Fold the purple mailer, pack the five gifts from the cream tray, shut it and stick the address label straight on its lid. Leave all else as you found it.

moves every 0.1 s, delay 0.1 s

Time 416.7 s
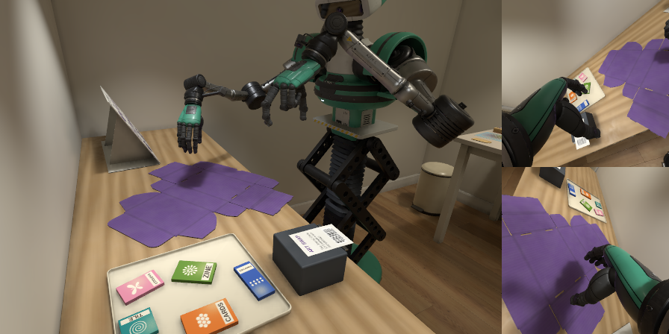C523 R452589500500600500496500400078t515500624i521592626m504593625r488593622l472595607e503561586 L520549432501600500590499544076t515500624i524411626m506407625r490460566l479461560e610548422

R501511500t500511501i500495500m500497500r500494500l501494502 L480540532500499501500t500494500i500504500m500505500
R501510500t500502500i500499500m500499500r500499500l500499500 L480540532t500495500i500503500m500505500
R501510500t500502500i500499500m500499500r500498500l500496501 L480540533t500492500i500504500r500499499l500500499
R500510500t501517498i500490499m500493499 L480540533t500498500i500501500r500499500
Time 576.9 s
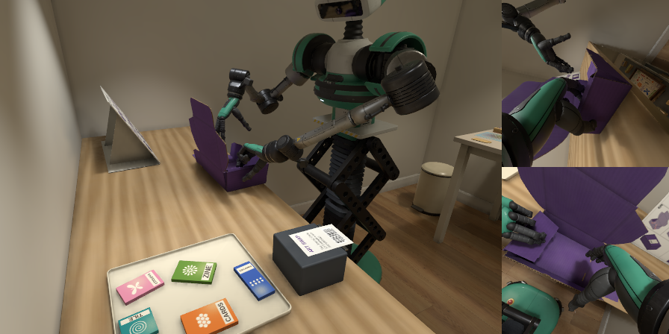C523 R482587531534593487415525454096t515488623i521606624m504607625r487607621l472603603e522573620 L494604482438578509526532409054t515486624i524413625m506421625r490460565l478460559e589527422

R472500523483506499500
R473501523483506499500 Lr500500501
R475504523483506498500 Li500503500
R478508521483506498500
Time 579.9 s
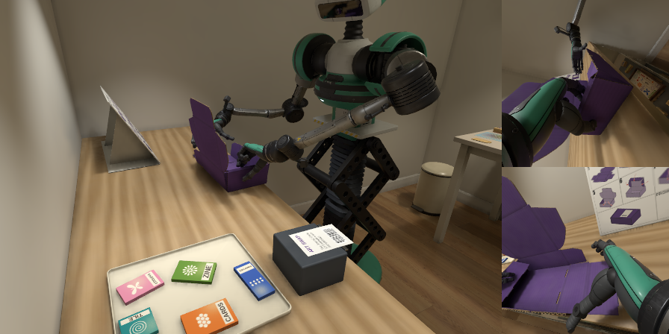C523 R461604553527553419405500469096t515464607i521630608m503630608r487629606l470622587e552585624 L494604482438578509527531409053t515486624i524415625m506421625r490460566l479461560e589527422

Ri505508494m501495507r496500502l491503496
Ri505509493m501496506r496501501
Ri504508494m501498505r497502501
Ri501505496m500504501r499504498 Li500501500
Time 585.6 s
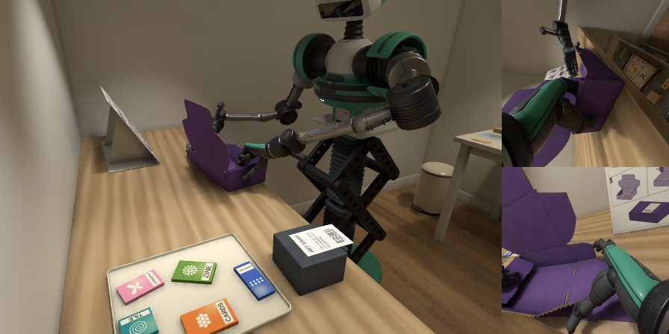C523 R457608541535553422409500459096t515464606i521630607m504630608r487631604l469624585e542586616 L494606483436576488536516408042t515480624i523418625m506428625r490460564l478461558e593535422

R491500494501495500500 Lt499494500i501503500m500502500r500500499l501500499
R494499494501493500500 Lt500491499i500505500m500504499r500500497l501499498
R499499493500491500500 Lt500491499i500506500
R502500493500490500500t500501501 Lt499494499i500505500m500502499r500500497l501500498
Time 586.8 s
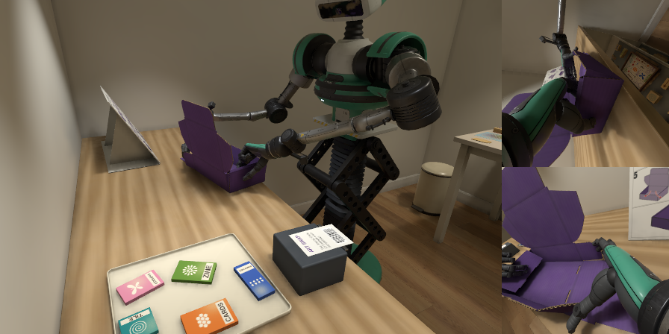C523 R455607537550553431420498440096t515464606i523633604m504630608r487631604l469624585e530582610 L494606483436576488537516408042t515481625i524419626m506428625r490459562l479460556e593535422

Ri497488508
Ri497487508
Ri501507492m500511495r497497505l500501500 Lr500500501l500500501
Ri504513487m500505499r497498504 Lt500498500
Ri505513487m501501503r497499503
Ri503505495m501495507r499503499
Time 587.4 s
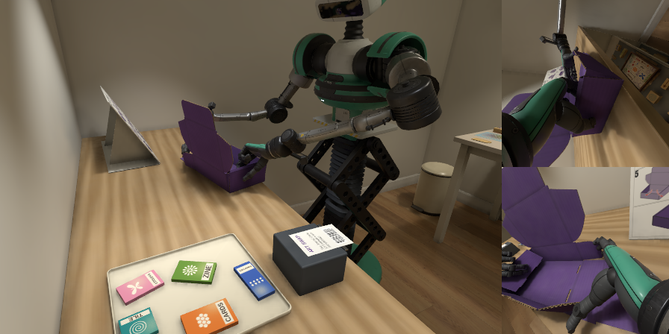C523 R456608536551553432421499439096t515464606i527645593m504635608r484629608l469624584e530582610 L494606483436576488536516408042t515481625i523419626m506428625r490459564l479461558e593535422

Ri500498503m500495507r499504499
Ri498496506m500497505r500504498l500500501
Ri498496505m499506498r500504498 Lr500500501
Rm500511494r500505497
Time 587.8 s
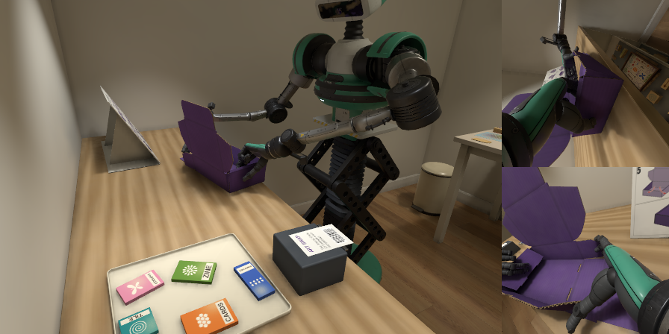C523 R456608536552553433421500439096t515464606i526643596m505630615r484633607l469624584e529582610 L494606483436576488536516408043t515481625i523419626m506428625r490459564l479461558e593535422

Ri498496504m500512493
Rm500514490r499504497
Ri500500501m499514487r499504497
Ri501501499m499514486r499504497
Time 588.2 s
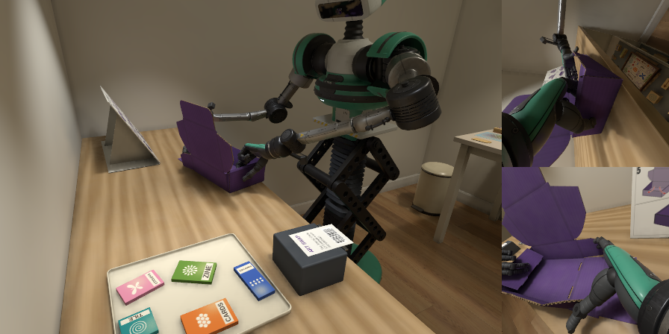C523 R456608536552553433421500439096t515464606i525639600m505646605r483639603l469624585e529582610 L494606483436576488536516408043t515481625i523419626m506428625r490459565l479461558e593535422

hold
Rm499500500
Rm500491509
R499499502i495490508m500475513r505490504l500501498
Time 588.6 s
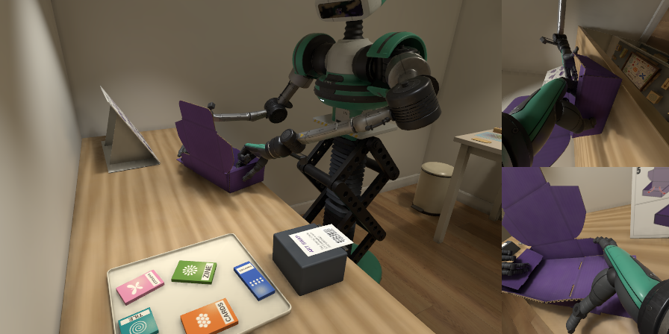C523 R456608536552553433421500439096t515464606i526640599m503655596r483642601l469624585e529582610 L494606483436576488536516408043t515481625i523418626m506428625r490459565l479461558e593535422

R495499508i495489508m501475511r505491503
R491500512i495490507m501477508r504494501
R488499512m501486504r501497500l500501500
R486499509500498500500i499500500m501492502
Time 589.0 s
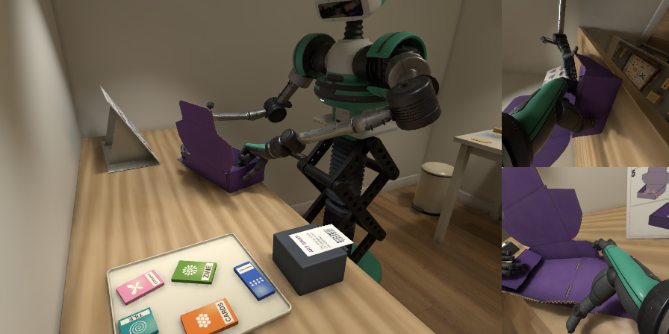C523 R453608540552553433421500439096t515464606i521628608m504629608r487633604l469625583e527581610 L494606483436576488536516408042t515481625i523418626m506428625r490459565l479461558e593535422

R484500502500495500500i500502499m500502500
R484501496501493500500m500505500
R485502492501493500500m500505499
R490502490500493500500
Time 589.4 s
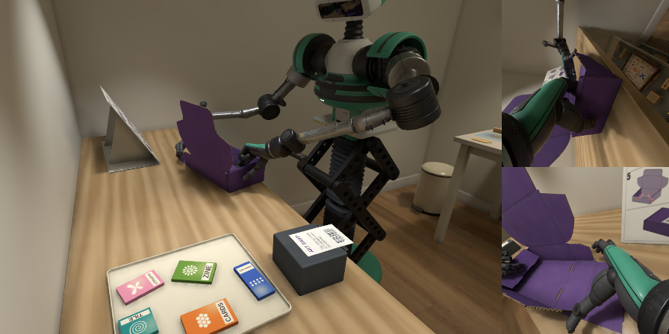C523 R447608540557553437426500433096t515464606i521629608m504629609r488631605l469625583e516574604 L494606483436576488536516408042t515481625i523418626m506428625r490459565l479461558e593535422

R497501489500492500500
R503500488501492501500m500501500
R507500487501492501500
R507501489500492500500
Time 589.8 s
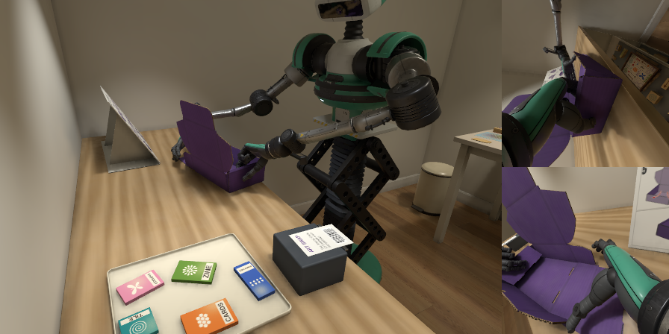C523 R447609535565553445435500424096t515464606i521629607m504631608r488631605l469625583e510570597 L494606483436576488536516408042t515481625i523418626m506428625r490459565l479461558e593535422

R504500494
hold
hold
R500500500
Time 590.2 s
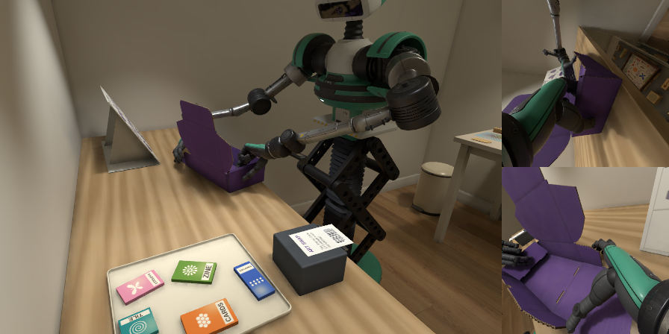C523 R448609533567553448439500421096t515464606i521629607m504631608r488631605l469625583e509569595 L494606483436576488536516408042t515481625i523418626m506428625r490459565l479461558e593535422

R501500501
R506500503
R510499506500501500500
R513499507500502500500
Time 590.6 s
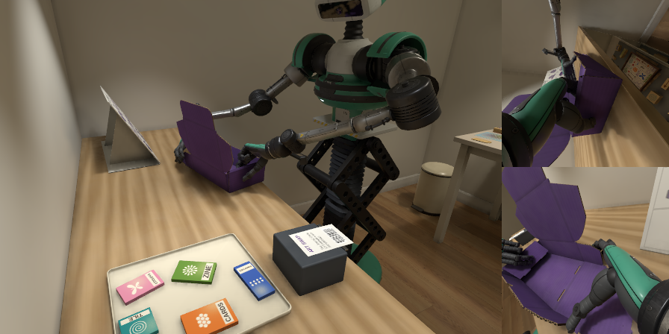C523 R450609535567553447438500422096t515464606i521630607m504631608r488631605l469625583e512572598 L494606483436576488536516408042t515481625i523418626m506428625r490459565l479461558e593535422

R513499507500503500500
R513500507500503500500
R512500508500503500500i501500500
R513500508499504499500
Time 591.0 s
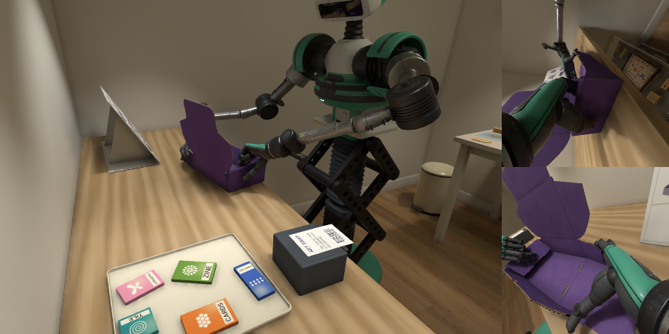C523 R455609538564554445434500425096t515464606i521630607m504631608r488631605l469625583e520577605 L494607483436576488536516408042t515481625i524418626m506428625r490459565l479461558e593535422

R513500507499504499500i501499500
R513500507500504500500
R513500507500504500500
R513500507500505500500
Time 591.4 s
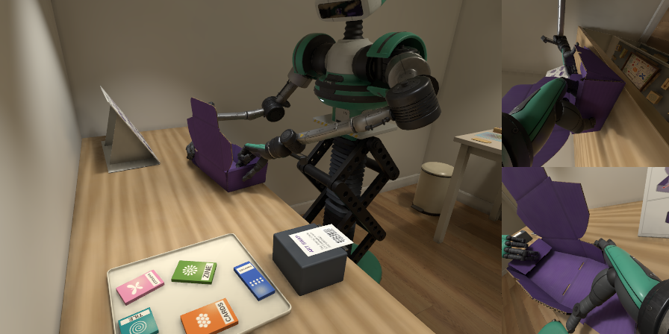C523 R461609541560553440429500429096t515464606i521630606m504631608r488631605l469625583e528581611 L494607483436576488536516408042t515481625i524418626m506428625r490459565l479461558e593535422

R511499506500505500500
R507499504
R502500501i500499501
hold
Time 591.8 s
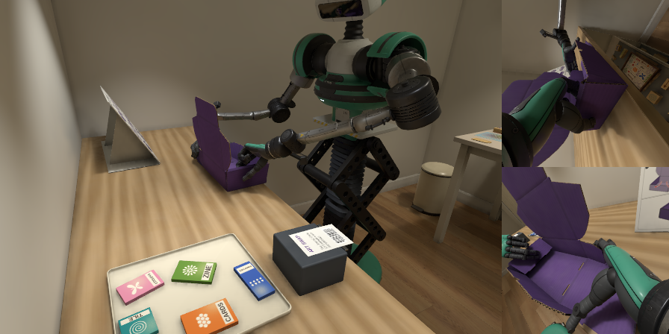C523 R464608543557553437426500433096t515464606i521630607m504631608r488631605l469625583e533583614 L494606483436576488536516408042t515481625i524419626m506428625r490459565l479461558e593535422

hold
R504501503500504500500
R507501505500509500500i500500501
R507501504500511500500
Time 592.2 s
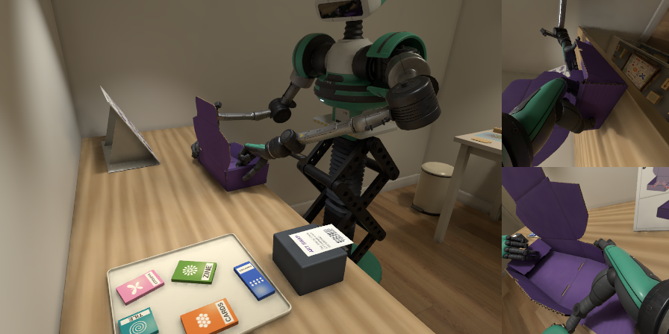C523 R465609544551554433421500439096t515464606i522630607m504631608r488631605l469625583e538584616 L494607483436576488536516408042t515481625i524419626m506428625r490459565l479461558e593535422

R506501501499510500500
R505501498499509500500i499500500
R504500497500508499500
R503500497
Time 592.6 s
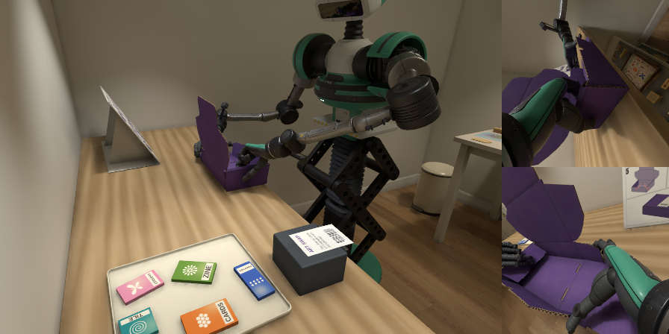C523 R466609543543553427414500449096t515463606i521630608m504631608r488631605l469625583e546586618 L494607483436576488536516408043t514481625i524419626m506428625r490459565l479461558e593535422

hold
hold
hold
R501499499500502501500t500505506i500493506m500494505r500495505l501496505
R502498498500503501500t500511510i500487510m500488510r500489509l502491510
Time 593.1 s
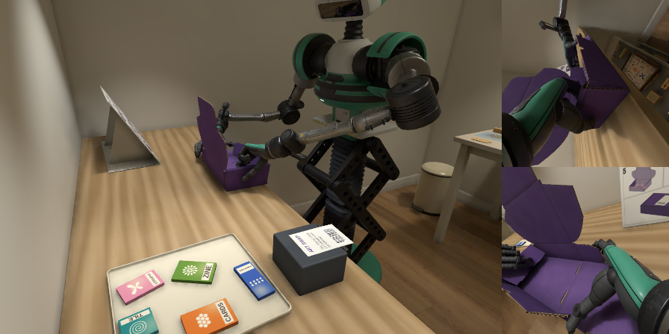C523 R467609543543553427414500450096t515463606i521630608m504631608r488630605l469625583e546586619 L494607483436576488536516408043t514482625i524419626m506428625r490459565l479461558e593535422

R503498497500504500500t500512510i501486511m500487510r500488510
R503498497500504500500t501502502i501500499m500487509r500487509l502491509
R503499498500504500500t501494494m500487508r500488508l501490508
R502498498500503500500t501500499i500495502m500500499r500495503l500494505
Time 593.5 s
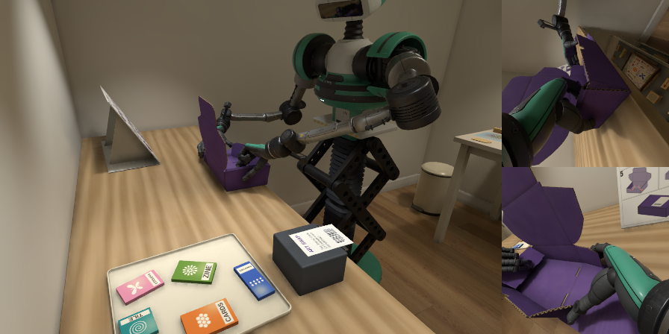C523 R468608542539553425411500454096t514471614i521620615m504615621r488616617l472614595e549587619 L494607483436576488536516408044t514482625i524419626m506428625r490459565l479461558e593535422

R502497499500503500500
R503497500t501506504i500491506m500504496r500500499
R503498500500502500500t501504502i500495503m500500499r500498501l500498501
R502498499t501503502i500496502m500498501l500497502
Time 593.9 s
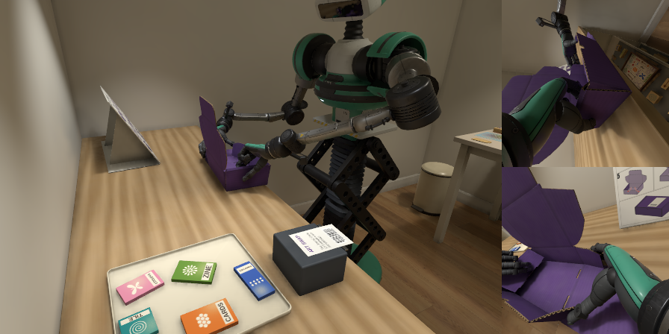C523 R468607542536553423409500457096t514473614i521614619m504616619r488612618l471610599e552587620 L494607483436576488536516408044t514482625i524419626m506428625r490459565l479461558e593535422

R503498499500501500500t501504502i500496502m500497502r500498502
R503498499500501500500t501505502i500496502m500497502r500498501
R503498499t501506503i500495503m500497502r500497501l500498501
R502498499t501506503i500494503m500497502r500497501l500498502
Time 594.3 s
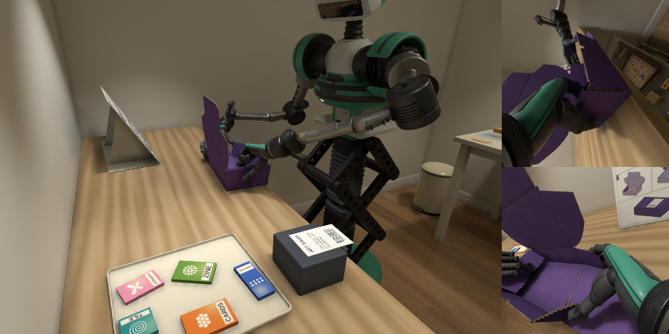C523 R469607541535553423409500459096t514478616i521610621m504613621r488609620l471607601e553587620 L494607483436576488536516408044t514482625i524419626m506428625r490459565l479461558e593535422

Rt501507503i500494503m500496502r500497501l500498502
Rt501507503i500494503m500496502r500497501l500498502
Rt500507503i500494503m500496502r500497500l501497502
Rt500508503i501492503m500495502r500496500
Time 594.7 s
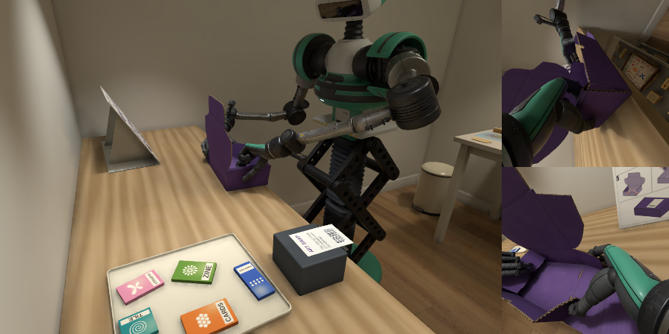C523 R470606541535553423409500459096t514486621i520605624m504608623r488605621l472603603e553587620 L494607483436576488536516408044t514482625i524419626m506428626r490459565l479461558e593535422

Rt500508502i501492503m500495502r500496500l500497502
Rt500508502i501491502m500494502r500495500l500496502
Rt500508502i500492502m500494501r500495500l500496502
Rt500504501i500496500m500497500
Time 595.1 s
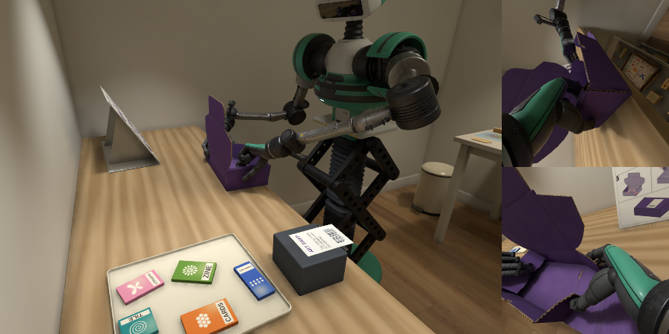C523 R470606541535553423409500459090t514493623i521595627m504601626r488599621l472599605e553587620 L494607483436576488536516408044t514482625i524419626m506428626r490459565l479461558e593535422

Rt500497500i500503499m500501500
Rt500496500i501503499m500501500r500498500l500499501
R502500499500501500500t500499500i500502500r500499500 L500500501501502500500t501497500
R505501499500502500500t500503500i500501500m500499500r500501500l500499500 L501498501504507499500t500499500
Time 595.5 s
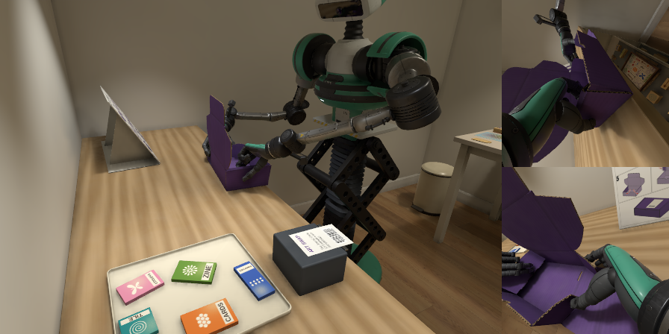C523 R470606541534553423409500459092t513490623i521594627m504601626r488597621l472598606e554587620 L494607483436576489536516408044t514483625i524419626m506428626r490459565l479461558e592535422

R507502498500503500500l500502499 L503496500507511498500t500501500i500499500m500499500
R507503498500503500500t500501499i500499500m500501500r500503500 L503495499509512497500t500501500i500498500m500498500
R507502498500503500500t500498499i501500500m500502500r500503500 L503495498509511497500t500501500i500497500m500497500e482471505
R507503498500504500500t500497499i500502500m500503500r500504500l499504498 L502495498508510497500t500501500i500497500m500497500e484479506
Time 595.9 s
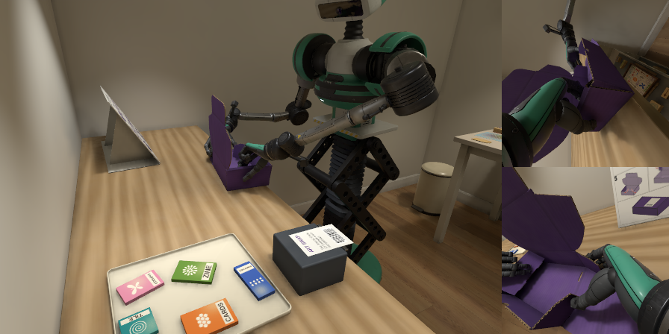C523 R472607541530553421407500464092t514492622i521596627m504601626r488599621l472597606e558588620 L495605484438578509521527406050t514487625i524417626m506426626r490459565l479461558e586523423

R506502497500504500500t500493497i500511495m500510497r500508499l500509495 L502495499508509498500t500505499i500494500m500491500e488490505
R506502496500504500500t502481491i500521490m500515493r500515495l500516490 L503496500508508498500i500494500r500500501l500500501e493498503
R506501496500505500500t506475484i500519489m500518490r500518492l499518486 L503496500508506497500t500501499i500494500e500506500
R505500497500506500500t501480484i500515491r500513493 L502495500508505498500t501497500i500499500m500503500
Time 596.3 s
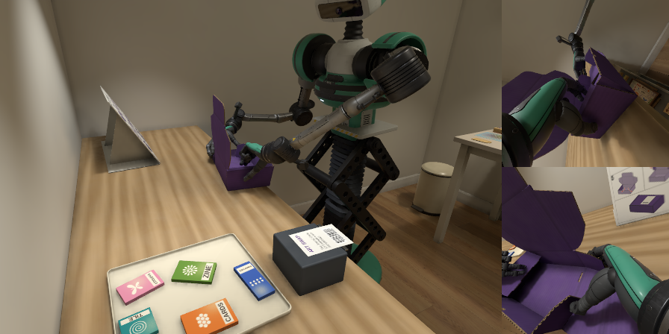C523 R475608539526553419405500469096t514478617i521611621m504613621r488611619l472609599e563588620 L496603484442578523512536408063t514493624i524411626m506418626r490459565l479461559e583521424

R504500497500505500500t498490487r500508494 L502497499507504498500t501485499i500507500m500510498r500500499l500500499
R503501498t497497493 L501498500505502499500t501488500i500507500m500508499r500500497l501500498
R501500499t500498497 Lt500493500m500503500
Rt503498497r500501500 L500500501500500500500t500495500i500504500m500503500
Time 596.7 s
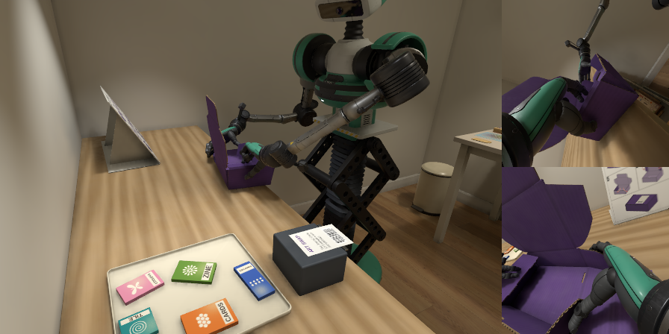C523 R476608538522553418403500475096t511465606i521621614m504622615r488622611l472615594e566589619 L497602484444576533508545411051t515486624i523415626m506425625r490459564l479461558e583523424

Rt504498497l499503497 Lr500500499l500499499
Rt504498498 Lt500494499m500503499r500500498l500499499
Rt505499498 Lt500493499i500503500m500503500l500499498
R500499500t505499499 Lt499493499m500503500r500499497l500500498
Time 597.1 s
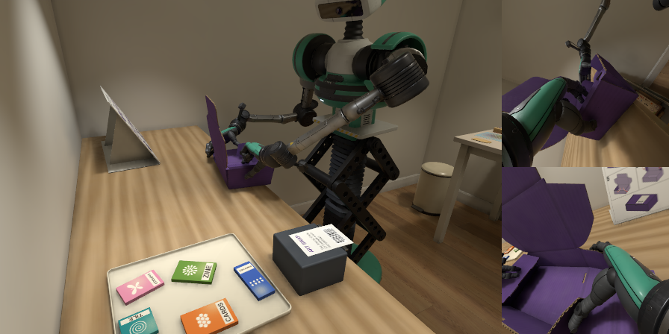C523 R476608538522553418403500474096t513465606i521621614m504622615r488623612l472616594e566589619 L497602484444576533508544411048t515485624i523417626m506426625r490459562l479460556e583523424

Rl500503497 Lt499495500l500500498
Rt504500499 Lt499497500
Lt499498500
Rt502499499 Lt499498500i500501500m500501500r500500501l500500501
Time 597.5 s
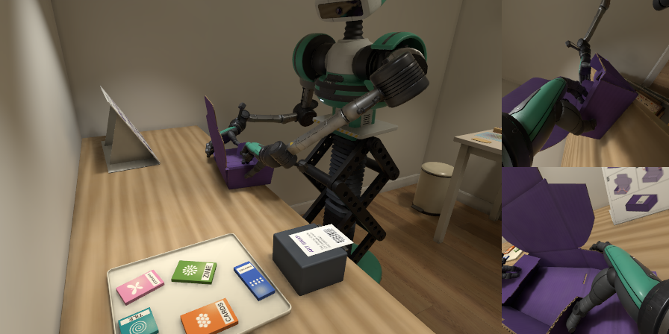C523 R476608538522553418403500474096t516466607i521621614m504622615r488623612l472617592e566589619 L497602485444576533508544411046t515484624i523418626m506428625r490458559l478460554e583523424

Lt499499500r500501502l500500502
Rt501497498 Lr500501503
Li500500499l501501502
Rt500498498 Lt500499500r500500502
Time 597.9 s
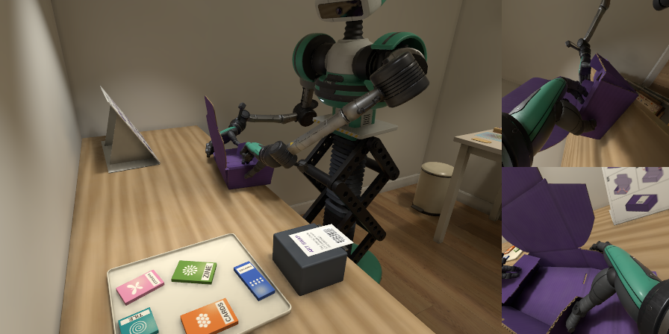C523 R476608538522553418403500474096t516464606i521621614m504622615r488623612l472617592e566589619 L497602484444576533508544411047t515485625i523418626m506428625r490459562l478460556e583523424

Lm501500500l501500502
Lr500500501l500500501
Rt500500499 Lr500500501
hold
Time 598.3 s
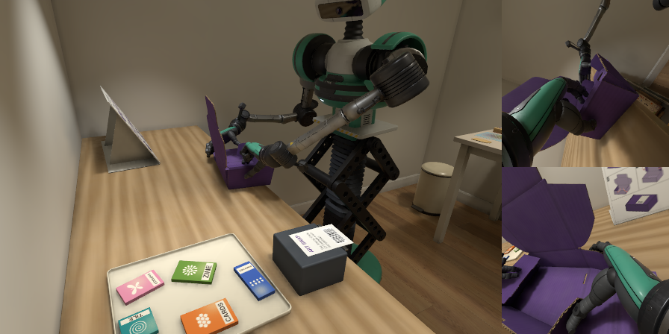C523 R476608538522553418403500475096t514464606i521621614m504622615r488623612l472618592e566589619 L497602484444576533508544411047t515485625i523418625m507427625r490459564l478461558e583523424

Ll500500501
hold
Lr500500501
Rt501499499
Lt500499500
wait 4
Rt500499499
hold
hold
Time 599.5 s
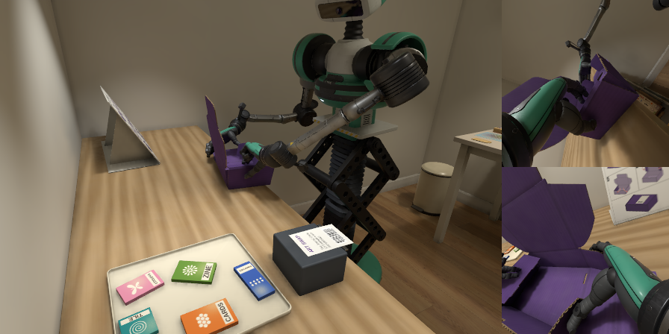C523 R476608538522553418403500474096t514463605i521621614m504622615r488623612l472618592e566589619 L497602484444576533508544411047t515485625i523418625m507427625r490459565l478461559e583523424

hold
hold
Rt501500500
hold
hold
hold
Rt501501500
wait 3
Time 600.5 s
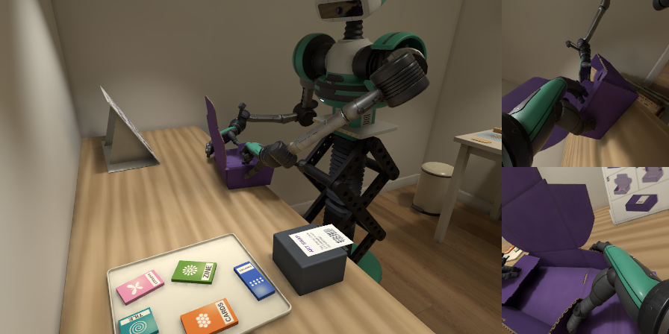C523 R476608538522553418403500474096t514464606i521621614m504622615r488623612l472618592e566589619 L497602484444576533508544411047t515485625i523418625m507427625r490459565l478461559e583523424

hold
hold
hold
hold
Rt501499499
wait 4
Rt500499499
hold
hold
hold
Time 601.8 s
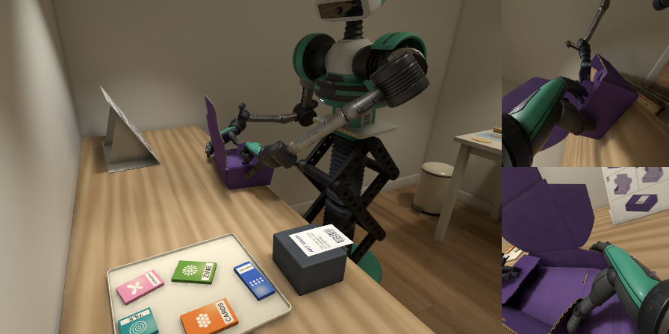C523 R476608538522553418403500474096t514463605i521621614m504622615r488623612l472618592e566589619 L497602484444576533508544411047t515485625i523418625m507427625r490459565l478461559e583523424

hold
hold
hold
hold
Rt501500500
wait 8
Rt501501500
hold
hold
hold
hold
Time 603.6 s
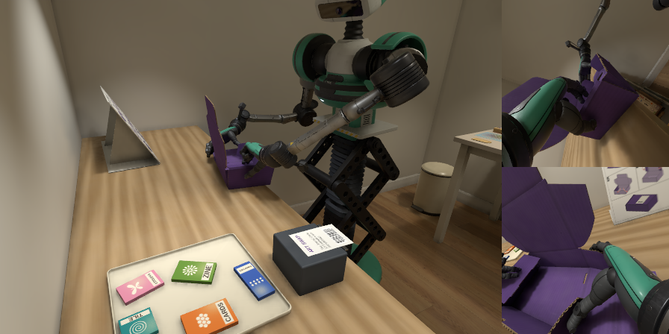C523 R476608538522553418403500474096t514464606i521621614m504622615r488623612l472618592e566589619 L497602484444576533508544411047t515485625i523418625m507427625r490459565l478461559e583523424

Rt501499499
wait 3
R498498501500499500500t501500501i500499501m500497502r500496503l500496503 Le502504499
R497497502500497500500t501508507i500493505m500491506r500491506l500491507 L499500501500501500500
R496497501500496500500t501511510i500490507m500488508r500488508l500495505 L498500501500502500500e500505500
R496497501500496500500t501511509i500489507m500493505r500494504l500495504 L498500501e501504500
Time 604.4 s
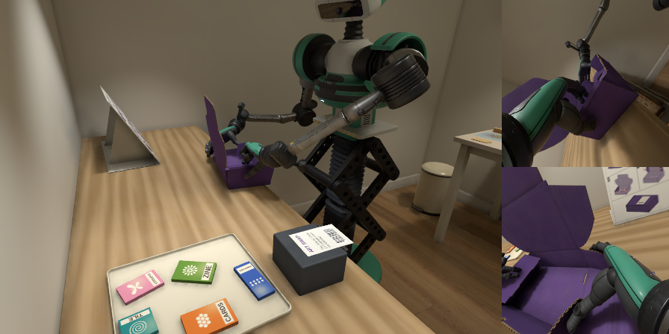C523 R475607539524553419404500472096t515467609i521617617m504617619r488617616l472609599e563588620 L497602485445576533507544411048t515485625i523418625m507427625r490459565l478461559e583524424

R496498500500496500500t501510507i500502499m500495503r500495503 L498500501e501503500
R496498500500496500500t501509505 L498500501500499500500
R495499499500497500500t500509505 L498500500500498500500
R494499499500498500500t500511505i500496502m500498500r500497501l500498501 L498500500500498500500
